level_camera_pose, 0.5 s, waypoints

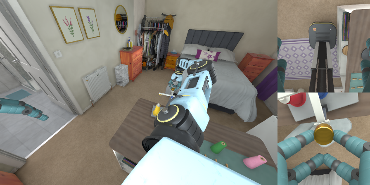R 309 476 639, 0 100 0, -85 0 53, 19, tips 19 -18 129, 19 18 130, -19 4 125, -19 -6 126. L -320 227 109, 0 100 0, 50 0 87, 112, tips 19 66 131, 19 -66 131, -19 -66 131, -19 66 131. Base. Head -60 39. Camera 772, 1 64 77, 100 -1 0
R577619410500600500415500553019t500500500i500500500m500500500r500500500 L420557277500600500550500587112t500500500i500500500m500500500r500500500 B500500500 E500500

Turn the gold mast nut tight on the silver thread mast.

R579619405500600500530500595004t499525488i500461476m500479486r500522486
